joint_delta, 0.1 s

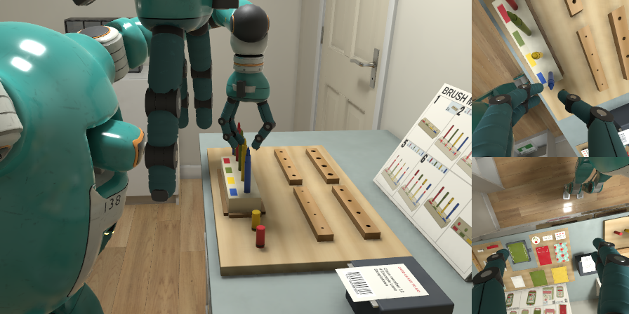R joints 131 104 -74 114 125 -115 -44, 321 -354 373, 0 0 -100, 0 100 0, 126, tips 0 -75 146, 12 74 147, -12 74 147. L joints 109 74 -76 128 -74 86 55, 370 174 184, 0 0 -100, 93 -38 0, 24, tips 0 20 145, 12 -18 146, -12 -24 147. Torso joints 450. Base. Camera 378 -688 493, -3 93 -37, 100 4 1

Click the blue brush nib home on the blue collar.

L505518508516513506501502t500502500i500498501m500502500 B500500500
